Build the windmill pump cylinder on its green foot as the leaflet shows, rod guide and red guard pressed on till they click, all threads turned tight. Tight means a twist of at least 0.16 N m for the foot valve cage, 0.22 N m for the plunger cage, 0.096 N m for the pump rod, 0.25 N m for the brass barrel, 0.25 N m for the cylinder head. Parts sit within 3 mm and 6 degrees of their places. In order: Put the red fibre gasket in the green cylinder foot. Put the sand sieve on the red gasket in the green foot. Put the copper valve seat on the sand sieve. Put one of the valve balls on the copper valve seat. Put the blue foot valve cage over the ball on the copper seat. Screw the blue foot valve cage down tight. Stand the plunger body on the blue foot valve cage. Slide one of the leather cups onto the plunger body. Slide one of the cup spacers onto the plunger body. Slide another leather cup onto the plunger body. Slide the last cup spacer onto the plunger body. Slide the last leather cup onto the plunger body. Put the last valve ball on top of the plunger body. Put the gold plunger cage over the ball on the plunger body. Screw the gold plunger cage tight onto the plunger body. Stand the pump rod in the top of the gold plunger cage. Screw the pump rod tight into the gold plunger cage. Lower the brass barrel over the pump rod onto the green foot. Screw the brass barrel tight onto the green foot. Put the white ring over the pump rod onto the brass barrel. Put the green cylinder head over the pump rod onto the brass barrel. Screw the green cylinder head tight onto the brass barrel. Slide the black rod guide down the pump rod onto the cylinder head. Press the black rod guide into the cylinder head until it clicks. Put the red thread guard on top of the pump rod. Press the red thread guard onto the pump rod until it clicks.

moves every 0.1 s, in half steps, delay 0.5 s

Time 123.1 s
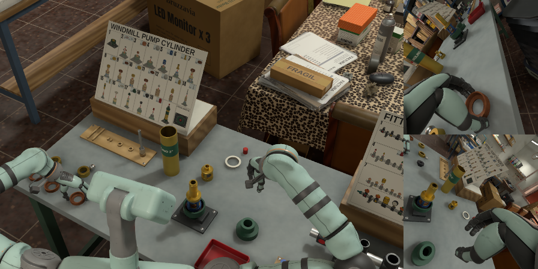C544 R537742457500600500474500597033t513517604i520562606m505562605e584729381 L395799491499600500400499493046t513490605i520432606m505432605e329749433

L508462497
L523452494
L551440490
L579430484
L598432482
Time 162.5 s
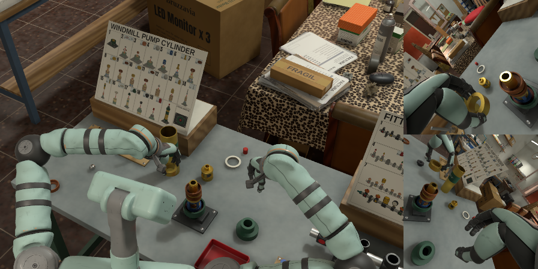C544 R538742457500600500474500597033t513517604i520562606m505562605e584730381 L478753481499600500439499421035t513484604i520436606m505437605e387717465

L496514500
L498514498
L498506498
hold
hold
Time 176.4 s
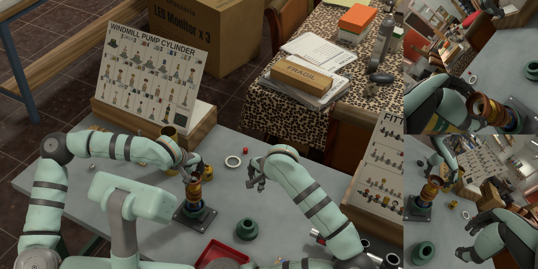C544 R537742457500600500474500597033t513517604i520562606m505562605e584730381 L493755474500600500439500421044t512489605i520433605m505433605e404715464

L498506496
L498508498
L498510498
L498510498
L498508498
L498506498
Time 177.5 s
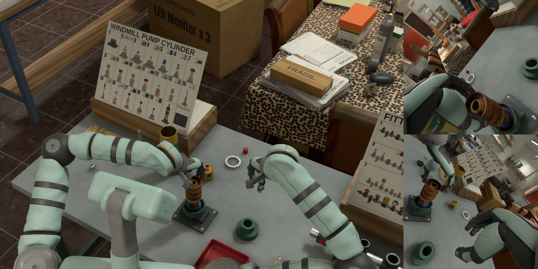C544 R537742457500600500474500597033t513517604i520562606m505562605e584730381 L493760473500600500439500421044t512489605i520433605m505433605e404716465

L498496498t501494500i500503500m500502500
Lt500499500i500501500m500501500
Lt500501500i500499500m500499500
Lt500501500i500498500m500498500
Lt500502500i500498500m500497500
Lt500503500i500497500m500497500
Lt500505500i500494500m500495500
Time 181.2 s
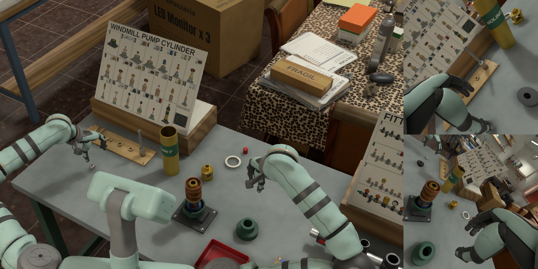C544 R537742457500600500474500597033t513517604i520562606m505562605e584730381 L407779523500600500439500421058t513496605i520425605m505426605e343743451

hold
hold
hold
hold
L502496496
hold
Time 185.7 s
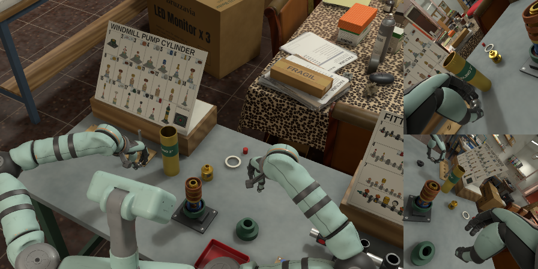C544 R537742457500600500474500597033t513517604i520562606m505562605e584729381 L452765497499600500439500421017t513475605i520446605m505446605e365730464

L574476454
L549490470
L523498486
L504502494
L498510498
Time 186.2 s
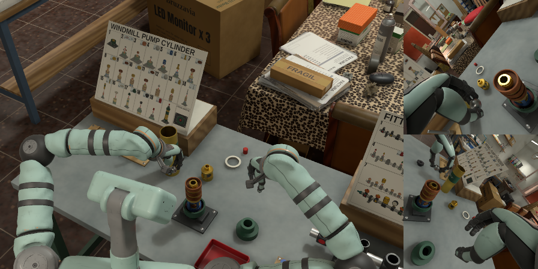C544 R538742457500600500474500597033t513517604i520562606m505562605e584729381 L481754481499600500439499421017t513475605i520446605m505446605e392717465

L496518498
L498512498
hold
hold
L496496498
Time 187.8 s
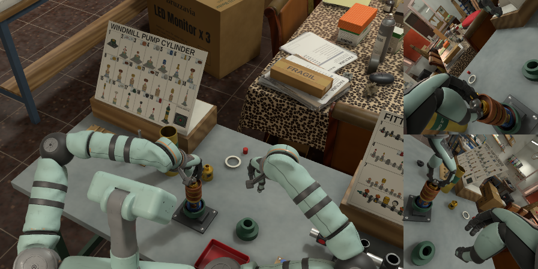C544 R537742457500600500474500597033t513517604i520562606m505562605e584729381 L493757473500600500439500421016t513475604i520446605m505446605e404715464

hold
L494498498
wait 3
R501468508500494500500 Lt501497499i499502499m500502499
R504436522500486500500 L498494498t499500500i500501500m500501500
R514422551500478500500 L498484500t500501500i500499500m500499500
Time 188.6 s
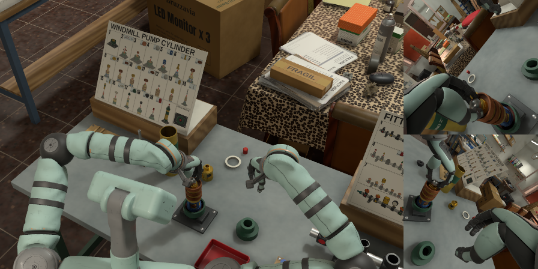C544 R537742457500600500474500597033t513517604i520562606m505562605e584729381 L492758473500600500439500421016t513475604i520446605m505446605e403715465

R522420578500474500500 L498474500t500501500i500498500m500498500
R526432596500474498500e473486618 L498462500t500502500i500497500m500497500
R528448601502474498500e463484609 L498456502500498500500t500503500i500497500m500497500
R524470580502478498500 L499466508t500506500i500495500m500494500
R516492555502486498500 L503478516500498500500
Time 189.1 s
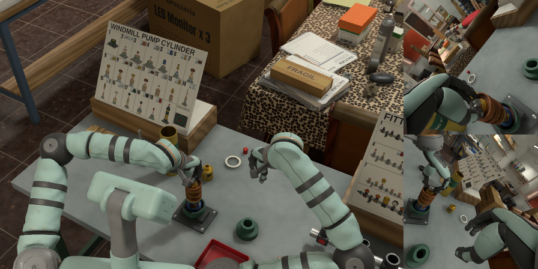C544 R538736460500600500469500595033t513517604i520562606m505562605e584729387 L492757473500600500439500421017t513476604i520446605m505446605e403715465

R508504531502492498500 L511496541500494500500
R503508512502496498500 L517512568500492500500
L521532586502492498500
R498500498 L524550596502490498500
L522562598502488498500
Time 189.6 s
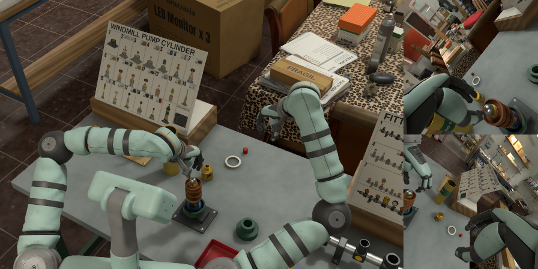C544 R546720485499600499446501584033t513517604i520562606m505562605e577726415 L493749475500600500440500420027t513481605i520441605m505441605e404712462

L521570592502488498500
L518570578502490498500
L515566561502490498500
L509552539
L501536516504496500500
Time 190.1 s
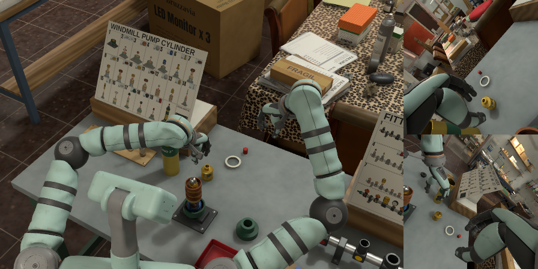C544 R547722489500600500444500583033t513517604i520562606m505562605e576727419 L499757497499600499447499416032t513483604i520439605m505438605e411720466

L498518502
hold
hold
hold
hold
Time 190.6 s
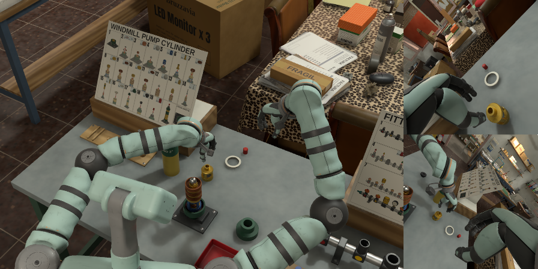C544 R548722489500600500444500583033t513517604i520562606m505562605e576727418 L504774514500600499453499412032t513483604i520439605m505438605e422735469

hold
R496494500
hold
R496496498
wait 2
L498520498
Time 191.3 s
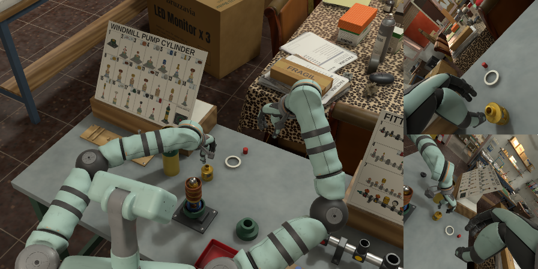C544 R547722489500600500444500583033t513517604i520562606m505562605e576727418 L504776515499600500454500411032t513483604i520439605m505438605e422736469

L496544498
L496546498
L496536496
L496524496
L496516496
L498506498
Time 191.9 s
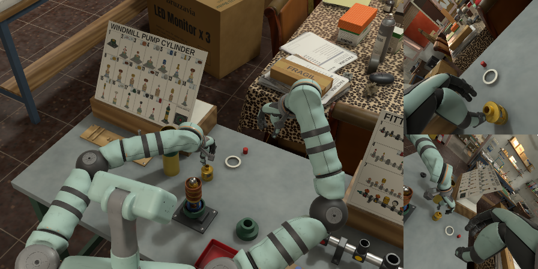C544 R547722489500600500444500583033t513517604i520562606m505562605e576727419 L504780515499600500454500411032t513483604i520439605m505438605e422737469

L498500498
hold
hold
Lt500496500i500502500m500503500
Lt500491500i500508500m500509500
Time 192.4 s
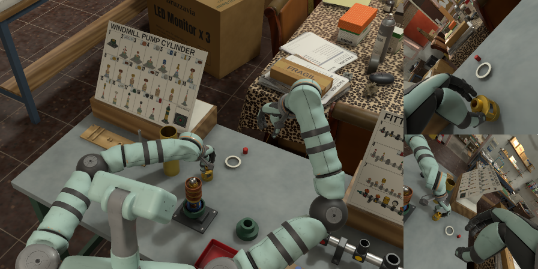C544 R547722489500600500444500583033t513517604i520562606m505562605e576727419 L503788514499600500454500411032t513483604i520439605m505438605e421742471

Lt500488500i500512500m500512500
Lt500496499i499502500m500502499
Lt500499500i500501500m500502500
Lt500497499i499503499m500503499
Lt501491498i499506499m500506499
Lt501486496i499508498m500507497
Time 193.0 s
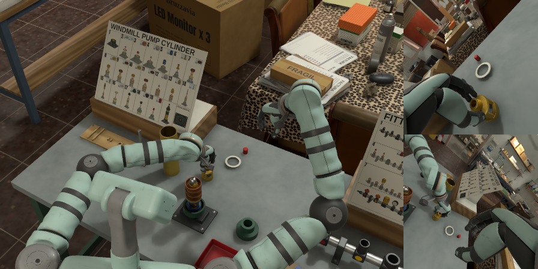C544 R547722489500600500444500583033t513517604i520562606m505562605e576727419 L503789515499600500454500411029t513481605i520440605m505440605e421742471

L498494498m500507497
L498486498t501487496i499507498
L498476496
L496460494500502498500
L495444490500504498500e496474496
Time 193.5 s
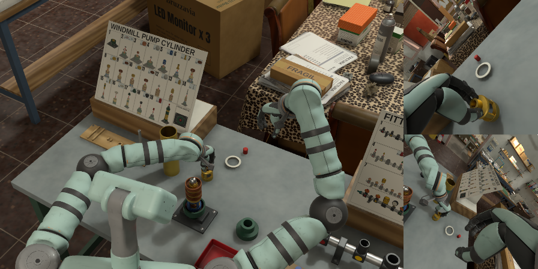C544 R547722489500600500444500583033t513517604i520562606m505562605e576727419 L503789515499600500454500411014t513474604i520447605m505448605e421742471

L490426475500508500500e489458493
L487410459500512500500
L484400447500512500500
L481398436500512500500
L481402430498514500500
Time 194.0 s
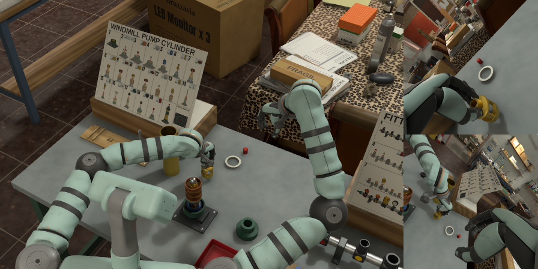C544 R547722489500600500444500583033t513517604i520562606m505562605e576727419 L503783514500600500453500412013t513474604i520448605m506449605e421740470

L480404428498514502500
L478406424498512502500
L478410420498512500500
L478422418500514500500
L478438422500512502500
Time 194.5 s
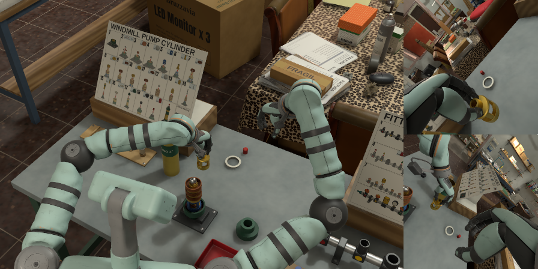C544 R547722489500600500444500583033t513517604i520562606m505562605e576727419 L500758501501600501444501417013t513474604i520448605m506449605e414726468

L482464446498508502500
L490488471498504500500
L495504486
L497512490498502500500
L496518494
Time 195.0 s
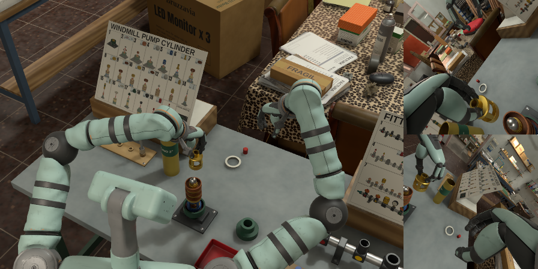C544 R547722489500600500444500583033t513517604i520562606m505562605e576727419 L494736480500600501434501425013t513474604i520448605m506449605e407712462

L496522496
L496514498
L498502498
hold
hold
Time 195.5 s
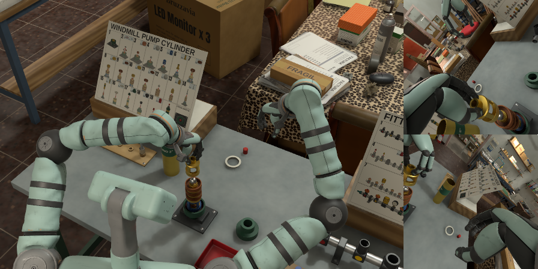C544 R547722489500600500444500583033t513517604i520562606m505562605e576727419 L493736474500600500431500427013t513474604i520448605m506449605e404709460

hold
R496498498 L496498498
Re500498500 Le500498502
R498498498
Re503488492 Le500492500
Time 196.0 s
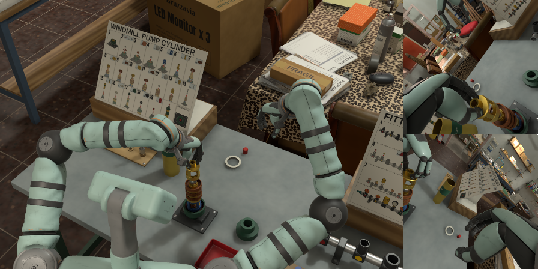C544 R547722489500600500444500583033t513517604i520562606m505562605e576727419 L493739474500600499431500427013t513474604i520448605m506449605e403710462

R498500498e503482488 L498500498e500490500
Re505478486 Le498484498
Re505480488 Le498488500
Re503474486 Le498486498
Re503476488 Le500488500
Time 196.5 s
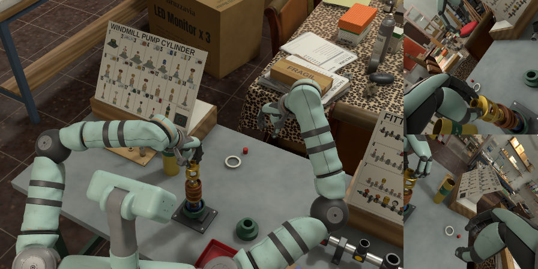C544 R547722489500600500444500583033t513517604i520562606m505562605e576726418 L493739474500600499431500427013t513474604i520448605m506449605e403709461

Re503474486 Le500484498
Re503468484 Le498480496
Re501468486 Le500482496
R496498498e501472490 Le500484496
Re501474490 Le500484496
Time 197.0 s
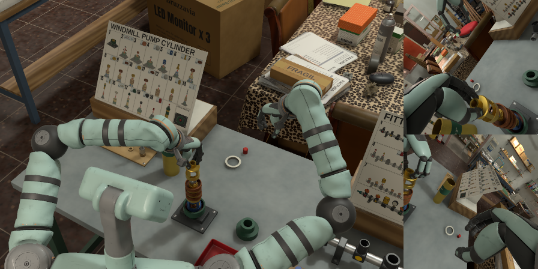C544 R547722489500600500444500583033t513517604i520562606m505562605e578719413 L493739474500600500431500427013t513474604i520448605m506449605e402704460

Re501470490 Le500480494
Re501470490 Le500482494
R498496496e499468490 L496496498t502487496m499506498e501484492
Re499472492 Le503484492
R496496498e498480496 Le502486494
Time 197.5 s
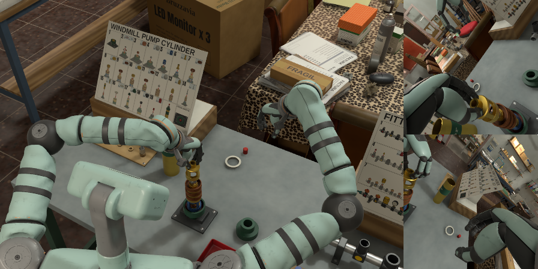C544 R547722489500600500444500583033t513517604i520562606m505562605e579711408 L493739474500600499431500427013t513474604i520448605m506449605e401699459

Re498482498 L498494498e502488494
Re498486498 Le502492496
R498492498e498484498 Le502490496
Re498492500 Le502496498
Re498494502 L496492498502500500500e502496498
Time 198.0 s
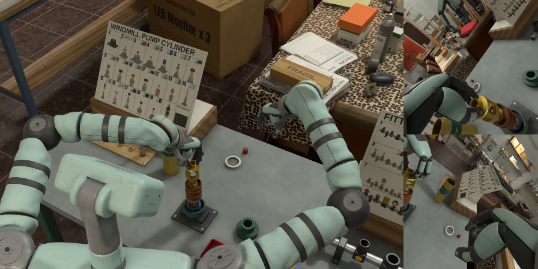C544 R547722489500600500444500583033t513517604i520562606m505562605e579702404 L493739474500600500431500427013t513474604i520448605m505449605e401692457

Re500498502 Le502496498
hold
hold
L498496498
hold
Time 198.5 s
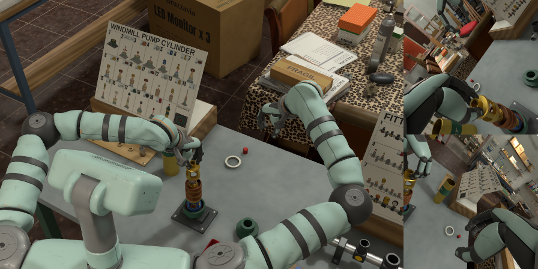C544 R547722489500600500444500583033t513517604i520562606m505562605e579697402 L493739474500600500431500427013t513474604i520448605m505449605e402689455

hold
L496504496
L496512496
L498512496
L498508498
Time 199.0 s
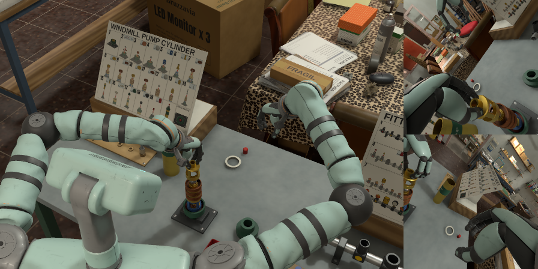C544 R547722489500600500444500583033t513517604i520562606m505562605e579697402 L493739474500600500431500427013t513474604i520448605m505449605e402689455

Lt500487496m500505498
hold
hold
L496498496500500496500
L496502496
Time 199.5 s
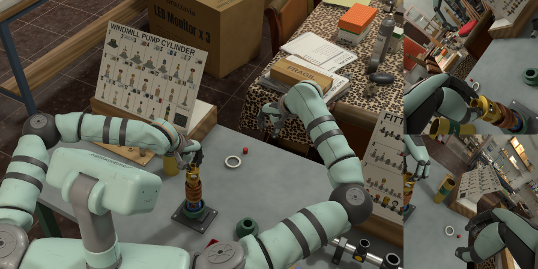C544 R547722489500600500444500583033t513517604i520562606m505562605e579697402 L493742474500600500431500427013t513474604i520448605m505449605e402690455

L496506498500500496500
L496510498
L496512498
L498512496
L498510496
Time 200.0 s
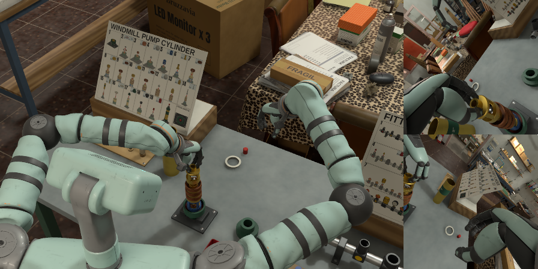C544 R547722489500600500444500583033t513517604i520562606m505562605e579697402 L493743473501600500431501427013t513473604i520448605m505449605e401691456

L498504498
L498500498
hold
hold
L498496498500546502500
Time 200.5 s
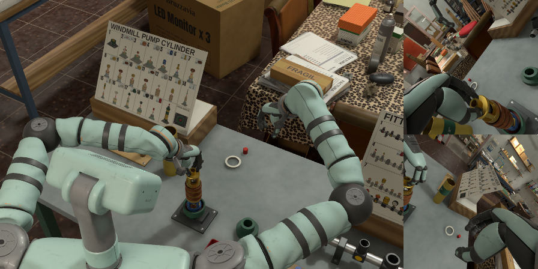C544 R547722489500600500444500583033t513517604i520562606m505562605e579697402 L493748473503600500431502427013t513473604i520448605m505449605e401694456

L498496498500590502500
L496496502500602498500
L496496502500602498500
L500496500500602500500
L500496498500604500500
L500496498500606500500
